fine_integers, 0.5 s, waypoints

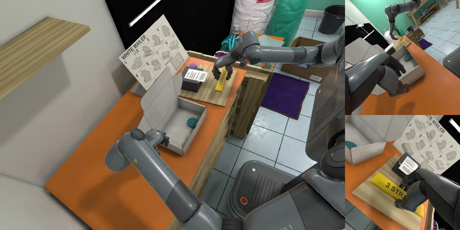R 490 -238 954, -7 1 -100, 99 13 -7, 31, tips 17 21 124, 25 68 125, 6 68 125, -14 68 121. L 557 261 999, 0 -11 -99, 3 99 -11, 32, tips 17 -22 123, 26 -71 124, 6 -71 124, -15 -71 121. Camera 290 452 1641, 38 -44 -81, -86 -48 -14
48992,-23796,95397,-20289,-23187,692,3060,1721,2063,12377,2540,6772,12490,560,6773,12457,-1444,6771,12068,55672,26081,99931,387,31299,-1792,3248,1727,-2203,12339,2571,-7089,12434,560,-7112,12409,-1474,-7111,12111

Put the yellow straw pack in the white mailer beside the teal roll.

51256,-15573,99928,-20968,-22855,480,1576,1798,3476,12105,2445,5935,12296,560,6227,12291,-1444,6635,12070,55679,26113,99917,383,31301,-1798,3240,1741,-2212,12341,2533,-7086,12435,560,-7119,12405,-1517,-7177,12107
